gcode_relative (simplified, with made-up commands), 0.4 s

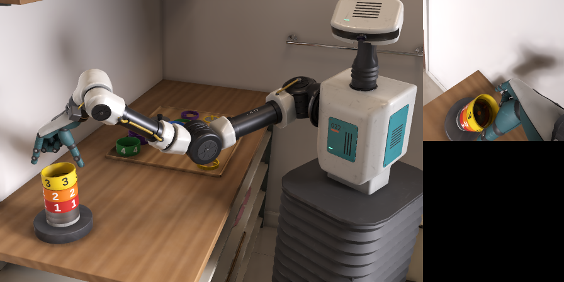R 683 -442 998, 0 -1 -100, 70 -71 1, 72, tips 15 -13 123, 15 105 124, 6 44 73, -10 39 63, -21 39 58. Base. Camera 1106 563 1543, -62 -66 -42, -74 67 4

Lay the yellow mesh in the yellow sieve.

G91 G1 X-0.3 Y-0.1 Z-0.3 A0.0 B0.0 C0.0 S72.3
M100 (ring) 0.0 1.0 1.0
M100 (base) 0.0 0.4 -0.9
